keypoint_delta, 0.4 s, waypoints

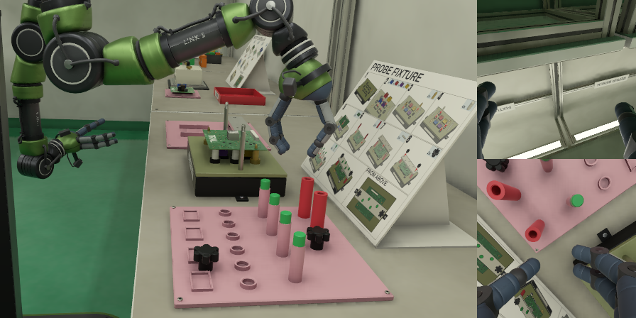R 119 208 810, -1 100 1, -93 -2 38, 35, tips 0 -27 145, 12 25 146, -12 25 147. L -392 353 1439, 86 -31 41, -47 -14 87, 126, tips 0 75 145, 12 -74 147, -12 -74 147. Base. Camera 325, 2 28 96, 100 -6 0

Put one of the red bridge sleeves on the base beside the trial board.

R519518465505499493499501503t500500500i500500500m500500500 L500499501t500500500i500500500m500500500 B500500500
